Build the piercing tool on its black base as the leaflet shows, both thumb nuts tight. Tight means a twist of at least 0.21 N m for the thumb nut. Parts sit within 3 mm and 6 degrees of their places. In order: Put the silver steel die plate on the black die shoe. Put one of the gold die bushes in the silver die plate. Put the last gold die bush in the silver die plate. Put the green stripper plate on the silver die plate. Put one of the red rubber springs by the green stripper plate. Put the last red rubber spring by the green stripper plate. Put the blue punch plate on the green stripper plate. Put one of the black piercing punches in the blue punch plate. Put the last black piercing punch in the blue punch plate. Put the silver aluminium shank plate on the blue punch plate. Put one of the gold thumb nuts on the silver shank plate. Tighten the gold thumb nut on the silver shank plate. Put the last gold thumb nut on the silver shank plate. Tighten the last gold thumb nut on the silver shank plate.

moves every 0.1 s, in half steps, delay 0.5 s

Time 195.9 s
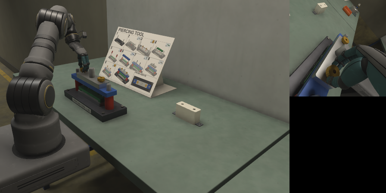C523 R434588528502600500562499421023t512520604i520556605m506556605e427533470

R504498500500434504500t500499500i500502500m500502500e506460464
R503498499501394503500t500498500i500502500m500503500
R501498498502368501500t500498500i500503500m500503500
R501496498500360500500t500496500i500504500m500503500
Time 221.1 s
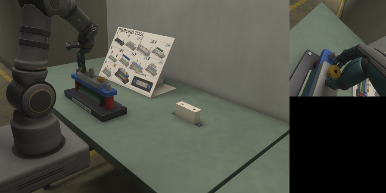C523 R433589527501600500450501587034t513516605i520562605m505562605e436511435

R503502499498362499500
R503502499498382499500
R503500499498424499500
hold
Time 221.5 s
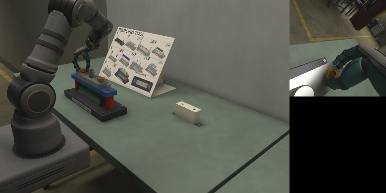C523 R433588528500600501404500527034t513516605i520562605m505562605e449520449

hold
hold
R501500498
Rt500503500i500499500m500497500
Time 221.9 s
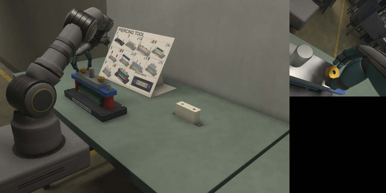C523 R433588528500600501411500454034t513516605i520562605m505562605e451534464

Rt500506500i500496500m500495500
Rm500495500
Rt500501500i500496501m500495500
Ri500496501m500495500
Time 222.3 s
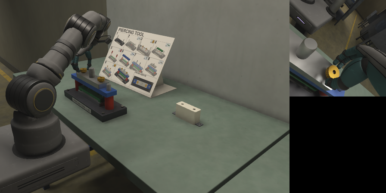C523 R433588528500600500420500440034t513516605i520562605m505562605e450538468

Ri500495500m500499500
R500500500i500493499
Rt500506499i500497499m500497499
R500500500500504500500t501511498i500496499m500494498
R501500498500536500500i499496499
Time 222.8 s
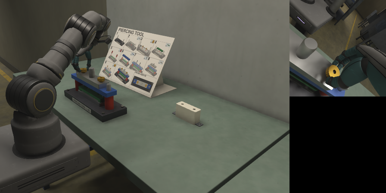C523 R434588528500600500420500440027t513519605i520558605m505557606e450538468

R501500498500578500500t501511497i499494498
R501498498500614500500t501512497
R501498498500630500500
R501498498500636500500t502514497i499494498m500495498
R501498498502638501500t502515497i499493498m500494498
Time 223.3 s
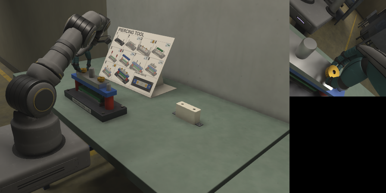C523 R433589528500600500419500441024t513518605i520555606m505555606e449538468

R502498497502638501500t503516496
R502498497502638501500
R502500497500638500500
R502500497500636500500m499493497
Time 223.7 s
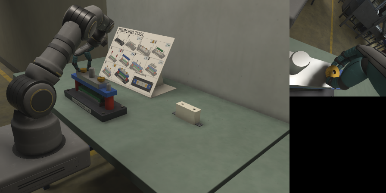C523 R433589528501600500401501487024t512519604i520555605m505555605e452528458

R500500496500622500500
R500500496502606501500
R500498496503594499500
R498498496503586499500
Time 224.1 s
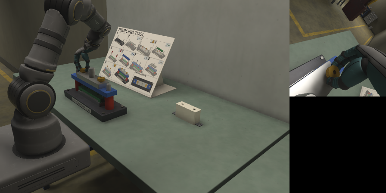C523 R433589528501600500419501559023t511519604i520554605m506555605e445515442

R498498496501584498500t504513497i498491498m500491497
R498500496500582500500
R498500496500590500500
R499500497501606498500
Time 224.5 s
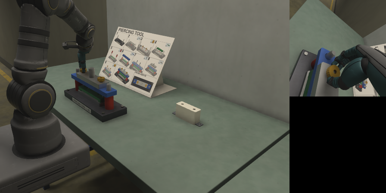C523 R434589528500600499477501597023t511520604i521555605m505556605e432510433

R498498499501624498500
R498498499502634497500i498489497
R498498499502638497500
R498498499500638496500
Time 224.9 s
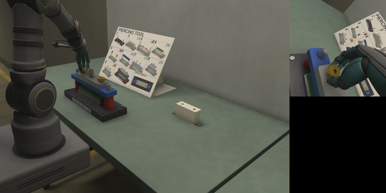C523 R434589528500600499524501597023t512521604i520557606m505557605e428509430

R498498499499636497500
R498500499499636497500
R498500499498636499500
R498500499498638499500
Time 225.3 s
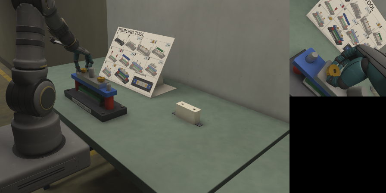C523 R434589528499600499577501564023t513521604i520557606m505556605e427511438

R497500498498618499500
R497498498498578499500
hold
R498498499
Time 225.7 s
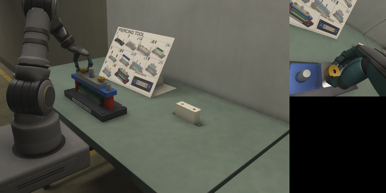C523 R434589528500600500600500493023t513521604i520556606m505556605e426518454

hold
hold
R498500499t501511498i499492498m500494498
R498502499500502500500t500504499i500497499m500498499
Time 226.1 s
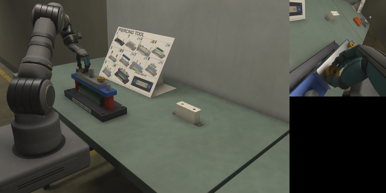C523 R434589528500600500574500433023t513520604i520556606m505556605e425530467

R497504501t500499500i500501500m500501500
R497504501500492500500m500501500
R497504501500456500500t500498500i499502500m500501500
R498502499500414500500t500497500i499502500m500502500
R499498497499380502500t500496500i500503500m500504500
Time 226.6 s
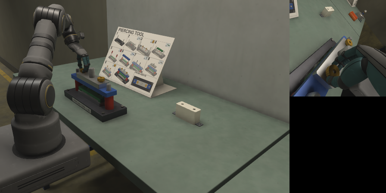C523 R434589528501600500570499429023t513520604i520556606m505556605e425531468

R501498498500366500500t500498500i500502500
R502496497500360500500i500502499
R500498496500368500500m500502500
R500498496500404500500m500501500
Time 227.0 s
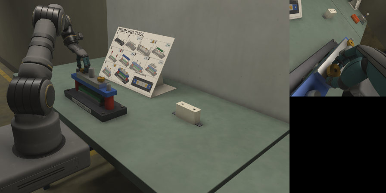C523 R433590528501600500577499436028t513519604i520560606m505558606e425530468

R500498496500446500500
hold
hold
Ri500499500
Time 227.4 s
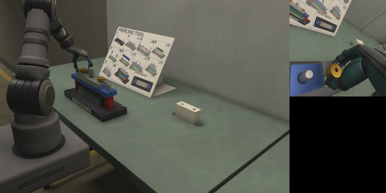C523 R433590528500600500600500505033t513516604i520562605m505562606e425519454

hold
Rt500505500i500496500m501494499
R502500501500502500500
Ri500501500m500494500
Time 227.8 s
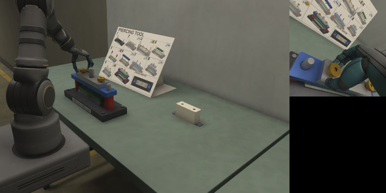C523 R433590527501600500593500537034t513516604i520563605m505563606e426513444

R502500501t500504500m500501500
Rt500504500
hold
R504498500t500503499i500498500m500496499
Rt501511497i500494499m500491497
R504498500502500501500t501513496i499492499m500490497
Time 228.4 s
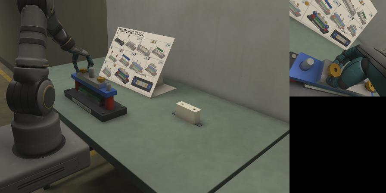C523 R433590528501600500593500536027t513520604i520561605m506559606e426513445

R504498500t501515496m500491497
R504498500t502518494i499493499m499490497
Rt502521492i499492498m499489496
Rt502523492i499491498m499488496
R504498500t502524491i499490498m500487496
